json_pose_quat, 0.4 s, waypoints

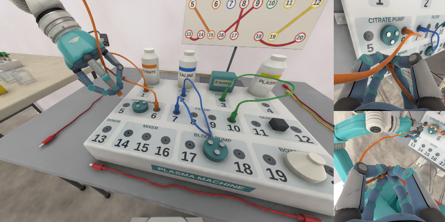R 383 51 1233, -9 61 -79, -60 -66 -44, 6, tips 0 -14 121, 5 0 122, 0 5 122, -14 0 121. L 409 129 910, -11 -51 -85, 57 -74 37, 6, tips 0 9 120, 9 0 121, 0 -10 120, -10 0 120. Base. Head 0 41. Camera 161 1 1052, 75 0 -66, 0 -100 0
{"right": {"position": [0.383, 0.051, 1.233], "rotation": [0.291, -0.901, 0.287, 0.145], "gripper": 0.006, "thumb": [0.000, -0.014, 0.121], "index": [0.005, 0.000, 0.122], "middle": [0.000, 0.005, 0.122], "ring": [-0.014, 0.000, 0.121]}, "left": {"position": [0.409, 0.129, 0.910], "rotation": [0.239, 0.923, 0.274, -0.129], "gripper": 0.006, "thumb": [0.000, 0.009, 0.120], "index": [0.009, 0.000, 0.121], "middle": [0.000, -0.010, 0.120], "ring": [-0.010, 0.000, 0.120]}, "base": [0.000, 0.000, 0.000], "head": [0.001, 0.716]}

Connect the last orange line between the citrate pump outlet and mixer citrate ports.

{"right": {"position": [0.359, 0.028, 1.176], "rotation": [0.292, -0.900, 0.288, 0.146], "gripper": 0.000, "thumb": [0.000, -0.004, 0.115], "index": [-0.014, 0.000, 0.109], "middle": [0.000, -0.013, 0.109], "ring": [0.000, -0.003, 0.113]}, "left": {"position": [0.422, 0.134, 0.891], "rotation": [0.126, 0.950, 0.278, -0.062], "gripper": 0.000, "thumb": [0.000, -0.021, 0.091], "index": [-0.030, 0.000, 0.073], "middle": [0.000, 0.030, 0.074], "ring": [0.030, 0.000, 0.074]}}
